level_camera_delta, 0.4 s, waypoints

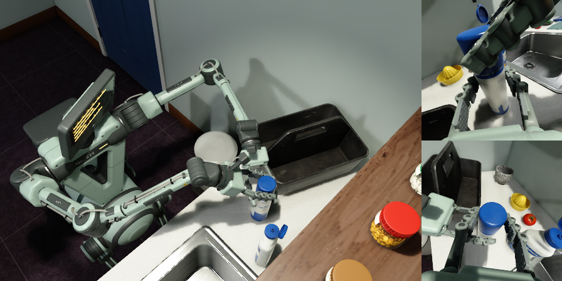R 167 935 509, 82 56 13, 16 0 -99, 54. L 169 1005 503, 19 29 -94, -98 0 -20, 55. Camera 1129, 0 81 59, 100 0 0

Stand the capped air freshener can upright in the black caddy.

R500498500500500501522 L500500499500500500489
